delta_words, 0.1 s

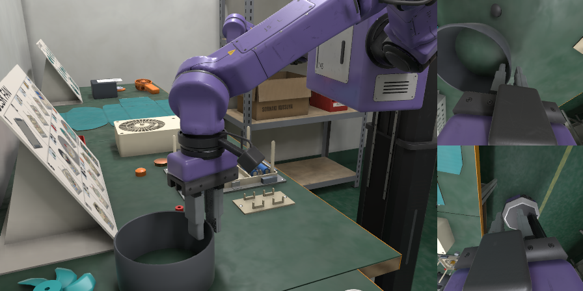R 55 245 1379, 0 100 0, 75 0 67, 31. L -24 305 509, 0 100 0, 79 0 61, 22. Base. Camera 1163, 0 32 95, 100 1 0

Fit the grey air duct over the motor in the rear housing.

R right 0 tipaway 0 L right 0 close 22
